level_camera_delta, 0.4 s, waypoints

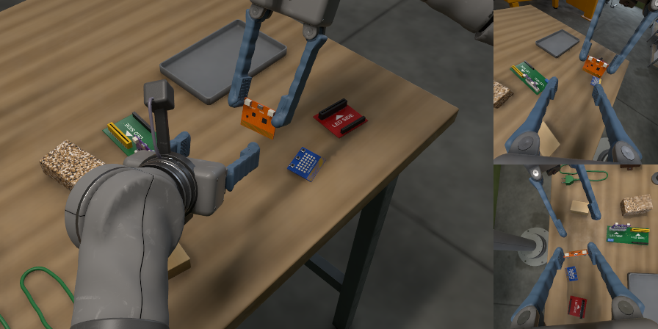R 22 497 547, -27 87 -42, -82 2 57, 50. L -35 527 491, 26 53 80, 96 -7 -27, 75. Camera 651, 1 75 67, 100 -1 0

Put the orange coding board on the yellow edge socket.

R509533546519522485487 L473507527482466499500
